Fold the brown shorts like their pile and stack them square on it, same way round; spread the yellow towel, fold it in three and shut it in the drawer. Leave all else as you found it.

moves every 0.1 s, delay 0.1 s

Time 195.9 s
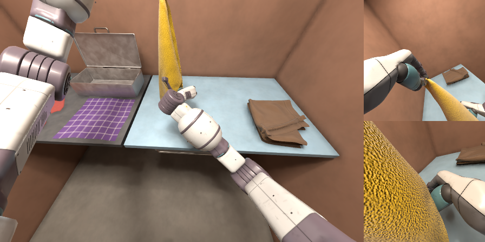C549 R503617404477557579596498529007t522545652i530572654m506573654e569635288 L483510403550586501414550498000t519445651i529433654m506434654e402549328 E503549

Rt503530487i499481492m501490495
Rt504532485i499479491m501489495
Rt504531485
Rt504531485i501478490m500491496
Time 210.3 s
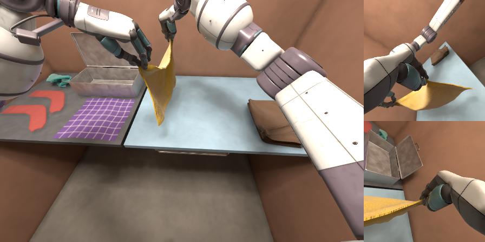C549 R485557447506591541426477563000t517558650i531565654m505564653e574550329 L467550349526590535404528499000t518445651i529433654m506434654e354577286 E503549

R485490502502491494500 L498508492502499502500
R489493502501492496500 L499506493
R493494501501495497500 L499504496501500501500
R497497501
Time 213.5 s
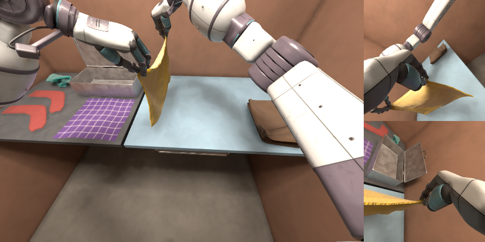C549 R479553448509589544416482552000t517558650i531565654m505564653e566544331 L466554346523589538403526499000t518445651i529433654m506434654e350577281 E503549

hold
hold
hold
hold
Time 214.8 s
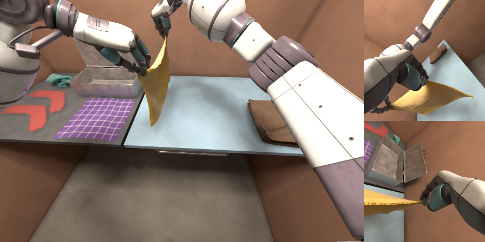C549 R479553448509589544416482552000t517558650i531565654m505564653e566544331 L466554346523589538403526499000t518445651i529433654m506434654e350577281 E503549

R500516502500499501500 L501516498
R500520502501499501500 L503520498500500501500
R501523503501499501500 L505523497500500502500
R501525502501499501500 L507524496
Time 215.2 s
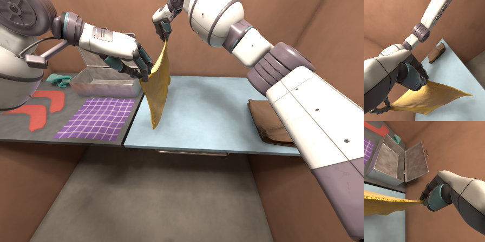C549 R479559448507589545416481551000t517558650i531565654m505564653e567548331 L467560345523590538403525499000t518445651i529434654m506434654e350579279 E503549

R501524502501498501500e505513499 L508523497500500502500
R501523502e505512498 L509522498500500502500
R502520501501499501500e505511499 L511519498500501502500
R503518500501499501500 L513517498500501502500
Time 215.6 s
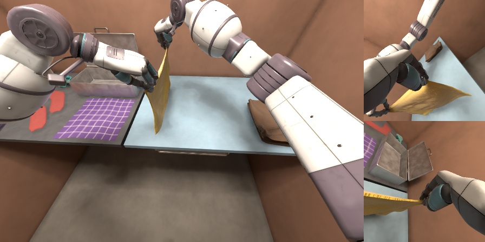C549 R479569449506589546415480549000t517558650i531565654m505564653e569554330 L470569344520590538402522499000t518445651i529434654m506434654e350582278 E503549

R510515499501499501500 L517515499499501502500
R518514499500499502500 L521513499499501503500
R526513499500499502500 L524512499
R528513499 L526511498499501502500
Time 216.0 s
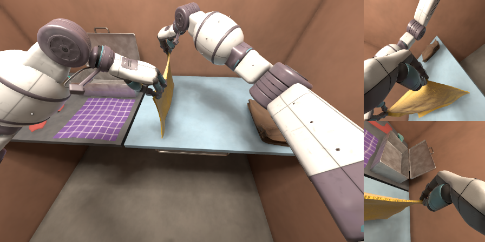C549 R483576449503588547415478548000t517558650i531565654m505564653e574560329 L477576343518591537402519500000t518445651i529434654m506434654e355586282 E503549

R528512499501499501500 L525512498499501502500
R525512498501499502500 L524512498499501502500
R523514498 L522513499499500502500
R522514499501499501500 L521513499499500503500
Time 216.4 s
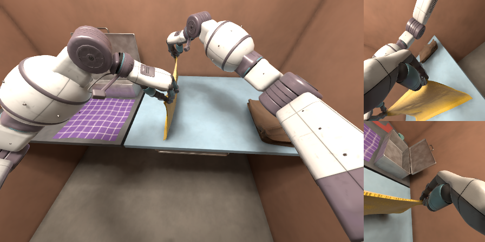C549 R494581448501588548415475547000t517558650i531565654m505564653e583566325 L487581342515592536401516501000t518445651i529434654m506434654e362590289 E503549

R521515499501499501500 L521514499
R522515499500499502500e518509492 L522514499499501502500
R521515499500499502500 L522515498499501502500
R522515499501499502500 L521514498499501502500
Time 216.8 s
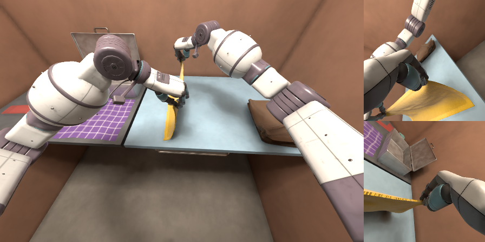C549 R503587448499587549415473546000t517558650i531565654m505564653e590571322 L496587342512593534401512501000t518445651i529434654m506434654e370593295 E503549

R521515498 L521515498499500502500
R521515499501499501500 L521515499499500502500
R520515499501499502500 L521515499500500502500
R521517499 L520515499499501502500
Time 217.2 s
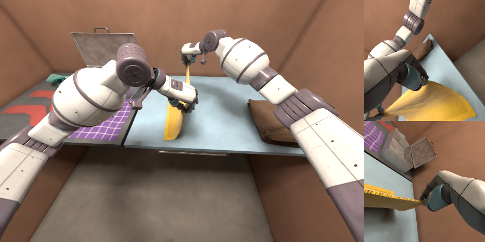C549 R511593447496587550415471544000t517558650i531565654m505564653e597575318 L505594341510594533400509502000t518445651i529434654m506434654e378597300 E503549

R521516499500499501500 L521515498499501502500
R521516499501499501500 L520515499499501502500
R520517499501499502500 L520516498499500502500
R520516499 L520516499499500502500
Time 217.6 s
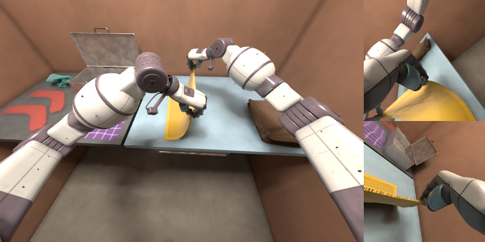C549 R520600447494586551415469543000t517558650i531565654m505564653e602580314 L513600341507595531400506503000t518445651i529434654m506434654e386600304 E503549

R520516499500499502500 L520516499499500503500
R519517499501499502500e511508491 L520516499499500503500
R519518499 L520517499499500503500
R520518499501499501500 L520517499499500502500
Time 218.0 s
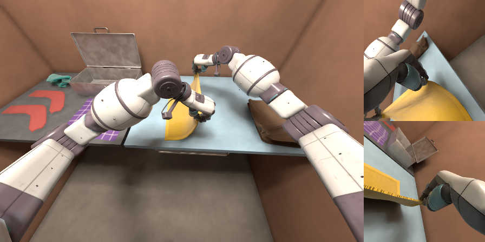C549 R528607446491585552416466542000t517558650i531565654m505564653e607585310 L521607340503595530400502503000t518445651i529434654m506433654e394603307 E503549

R519517499501499502500 L519517498499500502500
R519519499 L518518499499500503500
R519517499501499502500 L519518499499500503500
R519518499 L519517499499500503500
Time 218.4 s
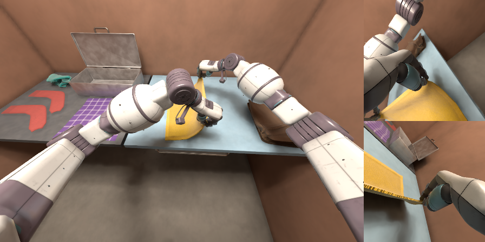C549 R536614445489584553416464541000t517558650i531565654m505564653e610589307 L529615340499596528400499502000t518445651i529434654m506433654e402606309 E503549

R519518499500499502500 L519517498498500503500
R519518499 L519517499
R519519499501500502500 L520517499499500502500
R519516500 L520517498499500503500
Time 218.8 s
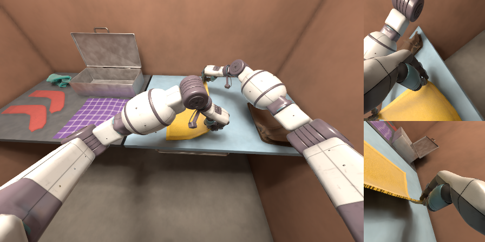C549 R544622445486584553417462540000t517558650i531565654m505564653e612593303 L537622340496596526400495502000t518445651i529433654m506433654e410609311 E503549

R520517499501499501500 L520516499498500503500
R520515499501499501500 L521515499498500503500
R520517499500499501500e503506494 L521515499499500503500
R521515500500499501500e502504496 L521515498499500503500
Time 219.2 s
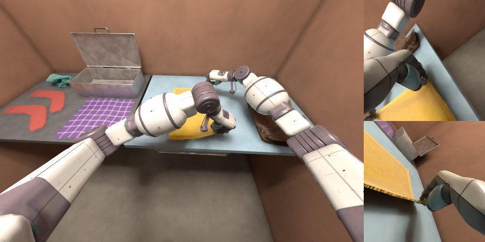C549 R552629444484583554417459538000t517558650i531565654m505564653e613598300 L545629339491597524400490503000t518445651i529434654m506433654e419611313 E503549

R520513499500499501500e501504496 L519513498498500502500
R517512499e501505496 L517511499498500502500
R512508499e500504497 L513508499
R508506500500499500500e499503497 L508506499
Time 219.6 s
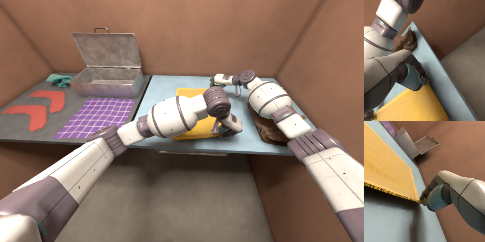C549 R561635444482582554417458537000t517558650i531565654m505564653e613600298 L554635338487597522401486503000t518445651i529434654m506433654e429612314 E503549

R504502501 L504502500500500500500
R501502500500500500500
R500500500 L500500500
hold
